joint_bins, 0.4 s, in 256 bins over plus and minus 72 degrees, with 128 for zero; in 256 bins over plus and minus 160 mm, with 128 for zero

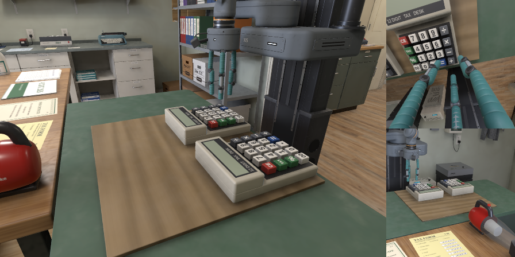R joints 73 -118 32 146 21 2 173, 267 13 99, 0 2 -100, 50 -87 -1, 54. Torso joints 884. Camera 663 676 328, -37 -83 -43, -91 41 0

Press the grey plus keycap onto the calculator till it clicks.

126 129 128 128 128 128 129 141 128
